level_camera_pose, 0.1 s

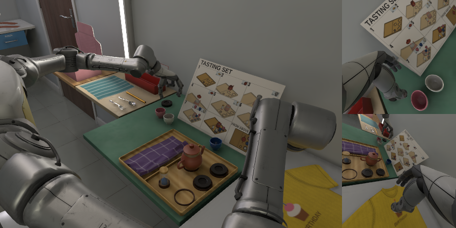R 243 488 530, 0 100 2, 8 -2 100, 60, tips 12 13 134, 26 88 136, 7 89 135, -11 43 71. L -17 592 1142, 1 100 0, -94 1 -34, 65, tips 12 -10 134, 26 -91 135, 7 -92 135, -11 -43 71. Base. Camera 698, -1 52 85, 100 2 0
R561622383500600502508498600060t500500500i500500500m500500500r500500500 L496648536501600500406501466065t500500500i500500500m500500500r500500500 B500500500

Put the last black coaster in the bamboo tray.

L493651549501600501406502466066r500499500
